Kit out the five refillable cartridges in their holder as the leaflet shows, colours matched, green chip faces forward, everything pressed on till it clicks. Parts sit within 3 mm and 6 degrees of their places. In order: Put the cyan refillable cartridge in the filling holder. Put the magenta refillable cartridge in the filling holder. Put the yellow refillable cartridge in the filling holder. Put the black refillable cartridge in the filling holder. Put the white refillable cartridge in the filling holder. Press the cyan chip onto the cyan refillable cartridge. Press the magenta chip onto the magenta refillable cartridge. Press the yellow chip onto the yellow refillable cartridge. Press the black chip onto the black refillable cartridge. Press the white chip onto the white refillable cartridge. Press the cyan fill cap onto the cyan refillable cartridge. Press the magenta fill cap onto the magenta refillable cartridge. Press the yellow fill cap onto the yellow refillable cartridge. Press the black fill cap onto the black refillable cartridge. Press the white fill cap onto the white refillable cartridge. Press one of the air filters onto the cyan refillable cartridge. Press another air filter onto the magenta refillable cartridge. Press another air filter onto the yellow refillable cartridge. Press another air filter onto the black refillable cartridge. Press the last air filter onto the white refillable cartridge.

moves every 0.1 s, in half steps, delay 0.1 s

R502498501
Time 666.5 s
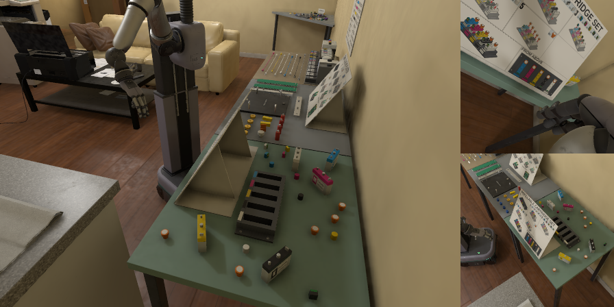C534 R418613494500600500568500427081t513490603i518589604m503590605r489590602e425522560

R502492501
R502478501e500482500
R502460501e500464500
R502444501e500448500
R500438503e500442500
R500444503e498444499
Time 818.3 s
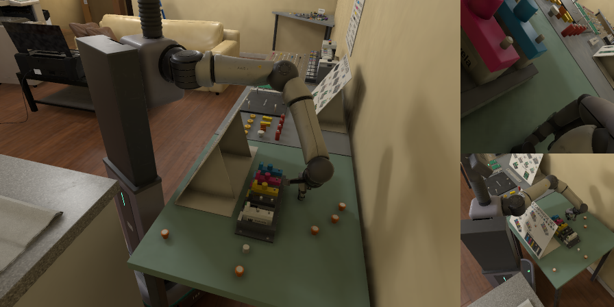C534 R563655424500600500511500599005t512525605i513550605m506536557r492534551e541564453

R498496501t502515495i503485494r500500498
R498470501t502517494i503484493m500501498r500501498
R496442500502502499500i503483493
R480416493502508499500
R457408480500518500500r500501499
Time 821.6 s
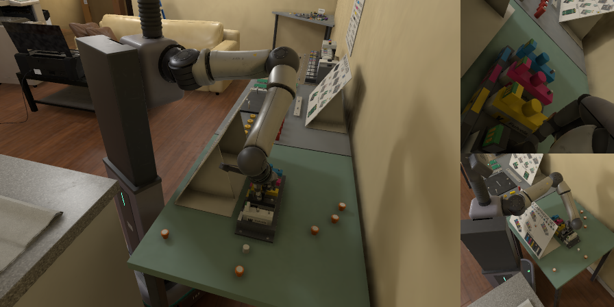C534 R527638405500600498559502581005t513526604i513550605m506538553r491536547e537553442

hold
R502512499
hold
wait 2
R500504500t501511497i502490497
R501496502t500499500i500499500
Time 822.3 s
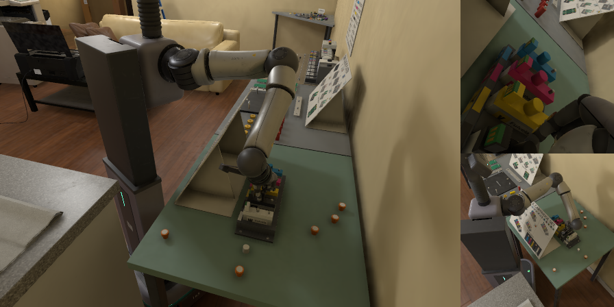C534 R527639405500600498559501581005t513526604i513550605m506538552r491536547e537553442

R501494502t500498500i500501500
R501494502t500497500i500502500
R498492501t500497500i500503500
R498486501t500493500i500509500m500500502r500499502
R498464501t499493500i499511500m500499506r500499504
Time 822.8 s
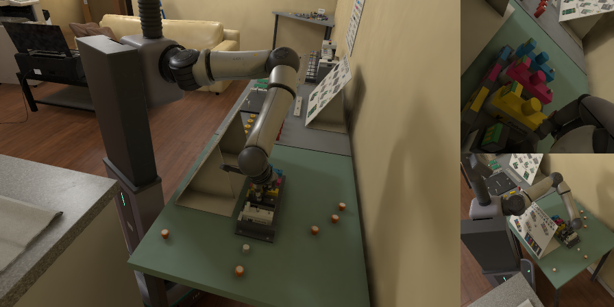C534 R528638405500600498559502581011t513522604i513553605m506538552r491536547e537553442

R495444496500502500500m500499507r500499504
R485448469500506500500t500497500m500499506r500499505
R473468435502510499500m500500504r501499504
R459502397503516501500r501499504
R449530375503518501500m500500502
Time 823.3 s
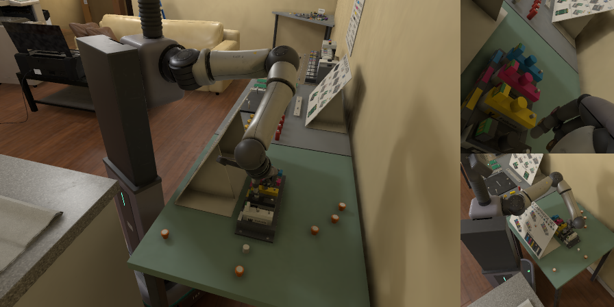C534 R525630399500600498562501578022t513515604i512564605m506536561r491534554e537552442

R444554366503520501500
R445568372502520499500
R457578402500516500500
R472578438
R485558469
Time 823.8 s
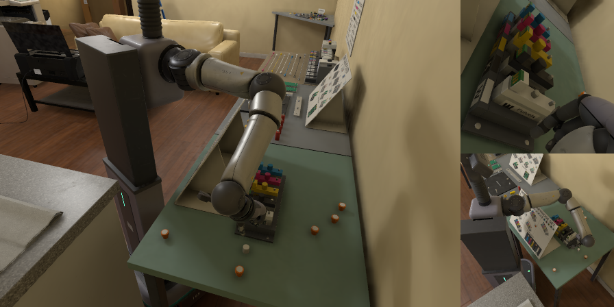C534 R516642375500600501571500570022t513515604i512564605m506536562r492534555e525562418

hold
R499512498499502498500
hold
hold
hold
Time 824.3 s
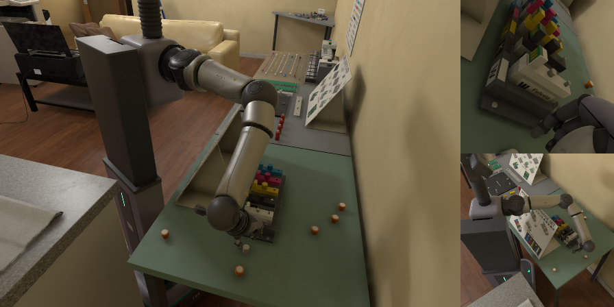C534 R515648372500600501572499569022t513515604i512564605m506536562r492534555e520565412

R501508502498500501500t500504500i500495500
R503518501t500505500
R503526501i500494500
R503528501t499504500i500494500
R501526502t500503500i501494500
R499522503t500504500i501494500
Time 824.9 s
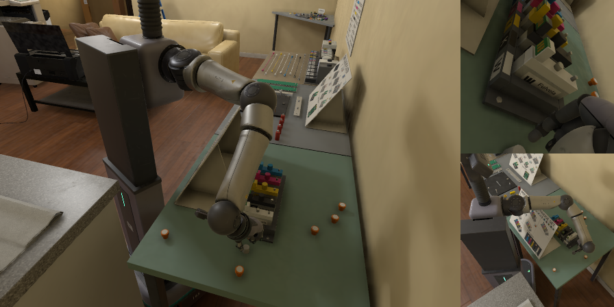C534 R515652372500600500572500569014t513520604i512557605m506536562r492534555e519566411

R499514503t500504500i500494500
Rt500504500i500494500
Rt500504500i501494500
Rt500503499i501495498
Rt501508497i502491496m500500498r500500498
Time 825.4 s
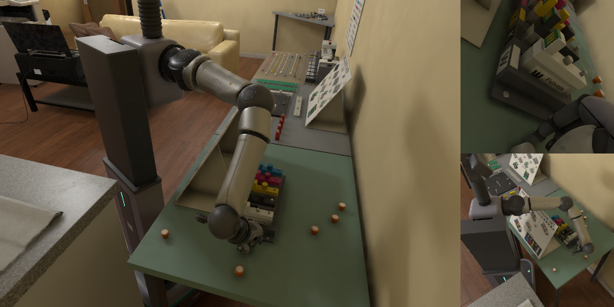C534 R515655372500600500572500569007t513524605i513551606m506536562r492534555e518567410

Rt501513496i502488495m500500497
Rr500500497
Rm500500497
Rm500500497r500500498
Rr500500498
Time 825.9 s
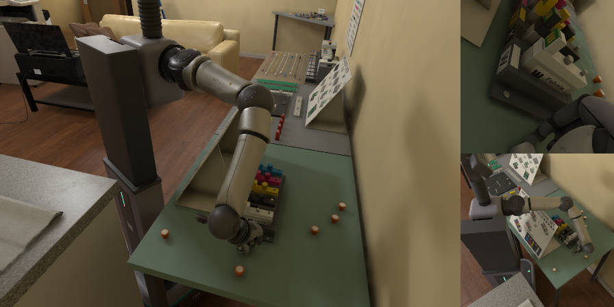C534 R515655372500600500572500569006t512524604i514549605m506536559r492534553e518567410

Rt502512497m500500497r500500498
hold
R502494503t502514496i502486495m500500497r500500498
R503466510500502500500t502516495i502485494r500500498
R507434521500504500500t502517495i503484494m500501498
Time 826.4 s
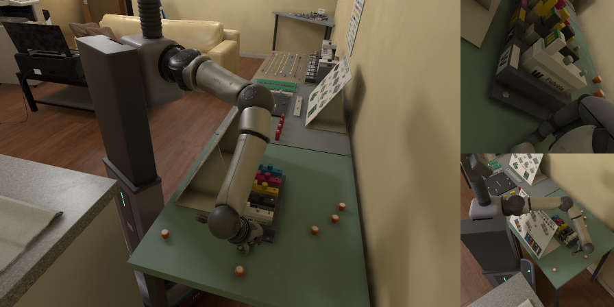C534 R515654372500600500572500569006t513524604i513549605m506536554r492534550e518567410

R518406549500510500500r500501498e559456566
R529394578500516500500e573444590
R539396600500522500500i500483493e573436608
R541410603501524502500
R534452586501520502500t505516495r499501499
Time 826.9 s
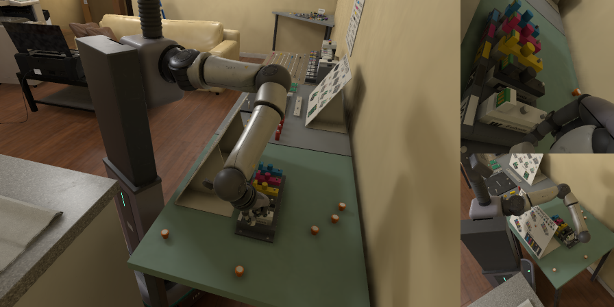C534 R520636384499600500579501562006t512525604i514549605m506537553r492535547e529559423

R521492559501514502500
R509510534
R504510516
Rt500517494
hold
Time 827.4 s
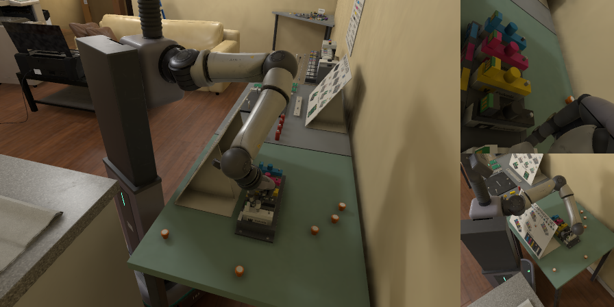C534 R524634393499600500583501555006t515525604i513549605m506537553r491536546e535553435

hold
hold
R502504499500500496500
R503506496499500494500
R503510496499500494500
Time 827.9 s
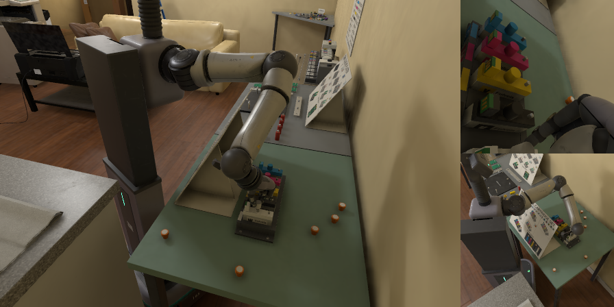C534 R524634394499600500583500555006t514525604i513549605m506537553r491536546e535553434

R502510499
R500510500
R499510503
hold
hold
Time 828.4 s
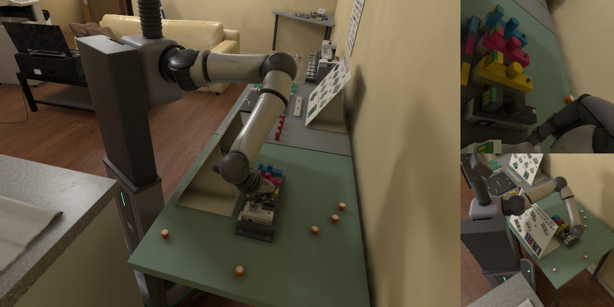C534 R524636393502600500583499555006t514525604i513549605m506537553r491536546e534554433

hold
hold
R501506502t500518494i503481492
R500512500t501520493i504480491
R500518500
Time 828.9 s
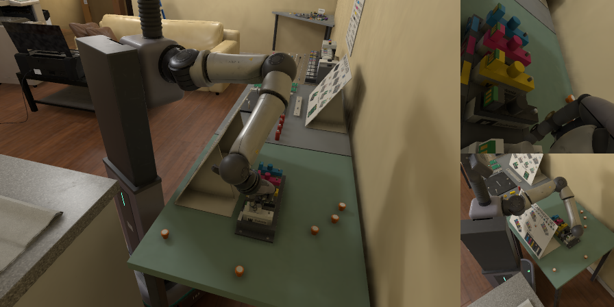C534 R524638393502600500583499555005t512525604i518549606m506537553r491536546e534554432

R500518500t505520493i499480491
hold
R503514498t506521493i504481492
hold
hold
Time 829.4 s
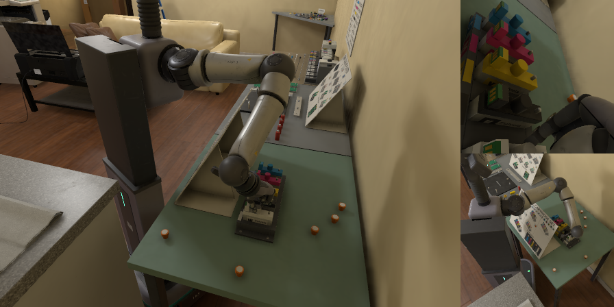C534 R524639393502600500583499556006t511525604i513548605m506537553r491536546e533555431

R503504498t503516495i503485494
R503498498t501506499i501495499
R502494499t500499500i500501500
Rt499498500i499502500
R501494502t499498500i499503500
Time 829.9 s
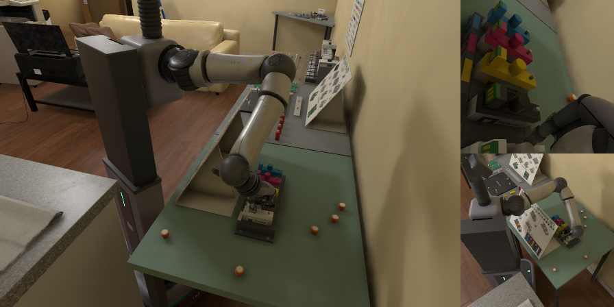C534 R524638393501600500583499555009t512522605i514550605m506537553r491536546e534555432

R499490503t499497500i499504500
R499482503t500489500i499514500m500501503r500499504
R499474503t501490500i500515500m500499503r500499505
R499466503t501494500i500511500m499499507r500500505
R499460503t501498500m499499506r500499505
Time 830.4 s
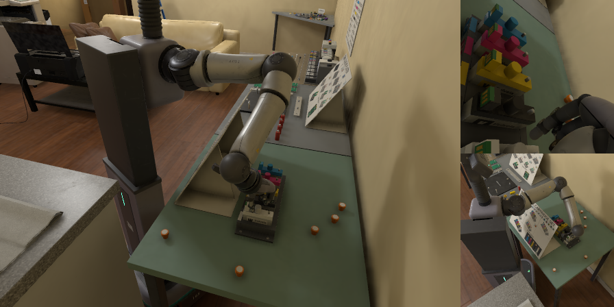C534 R525636393502600500583499555025t512513605i512564606m506537556r491535550e534554433

R499464503m500500505
R499468503m500500503r501499503
hold
R498488501
hold
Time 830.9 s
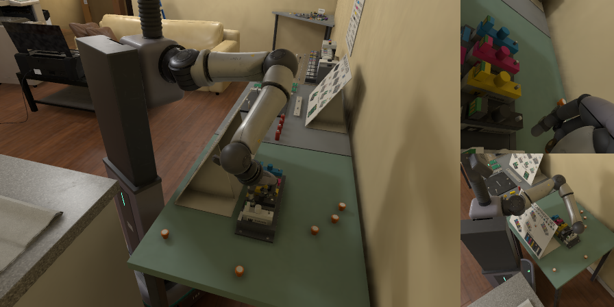C534 R525630393502600500583499555027t512512605i513566606m505536562r492534555e535552436

hold
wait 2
Rt500498500i501504500m500500503
Rt500491501i503511501m499504519
Rt500483500i504516500m499524537
Rt501481498i505518498m500544537
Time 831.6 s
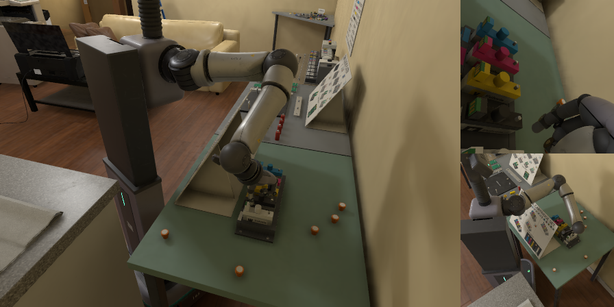C534 R524629393502600500583499555036t512506605i514574606m504537574r492534555e535552436

Rt501486498i502512498m501544523
Ri503507498m501532506
Rm501516500
Ri502500500
hold
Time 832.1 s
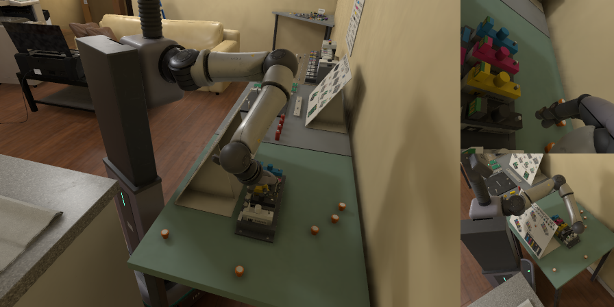C534 R524629393502600500583499555081t513489603i519587605m505588605r492534555e535552436

R505500504t500504501i501497500m500495500
R529504511500502500500t500512501i500489500m500488500
R559508520500504500500t500515501m500488500
R596514529500506500500t500513500i500493499m500488500
R621518536498508501500t499512500i500492499m500488500
R637520541498510501500t500503500i500498500m500498500
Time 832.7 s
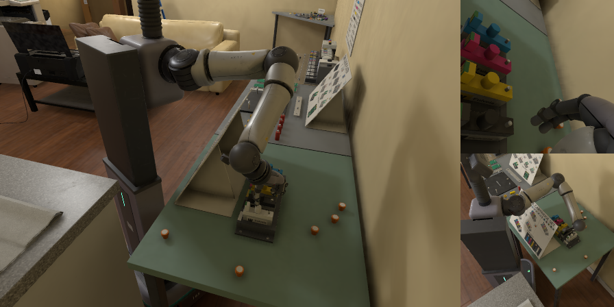C534 R532631395501600500584499554060t513504605i519576605m505576605r492534555e536551439

R643522544500510500500t500510500i500494500m500495500r500500499
R643522544500512500500t500504500i500495500m500496500r500500501
R643522544500512500500
R646522545500512500500t500503500r499500500
R646522545500510500500t501512498i500495500m500494499r500500498e506514515
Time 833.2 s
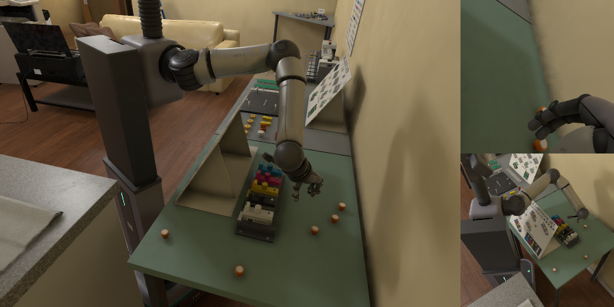C534 R560636403500600500588500548042t513513605i519567605m505567605r492534556e539549449

R643526544500510500500t500499500i500499500m500499500r500499500
R635532542499510498500r500500501
R607544532499510498500r500500501
R574552523
R541540512
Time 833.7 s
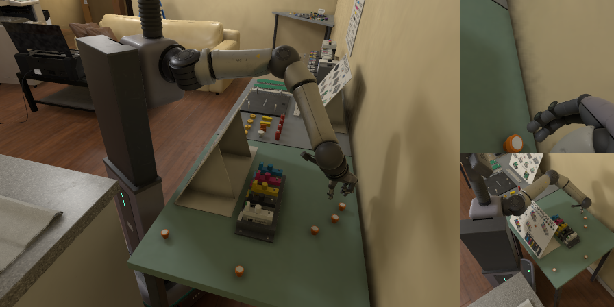C534 R588642411499600500591501542039t513514605i519566605m505565605r492534556e540555451

hold
hold
hold
R498500501
hold
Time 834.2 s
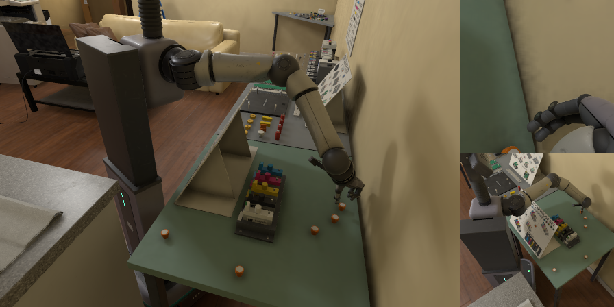C534 R593647413500600500592500540040t513513605i519566605m505566605r492534556e540559450

R498500501t500505500i500496500m500496500
R498508501t500506500i500495500m500495500
R499516498t500506500i500495500m500495500
R499524498t500505500i500495500m500495500
R499526498t500505500i500495500m500495500
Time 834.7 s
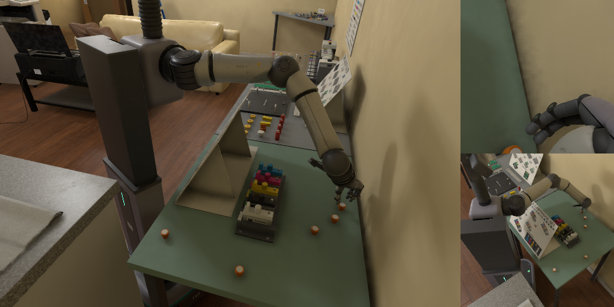C534 R593648413500600500592500540032t513517605i519562605m505562605r492534556e540560449

R500524500t500504500i500495500m500495500
R498520501t500505500i500495500m500495500
R498514501t500505500i500495500m500495500
Rt500505500i500495500m500495500
Rt500501500i500499500m500499500
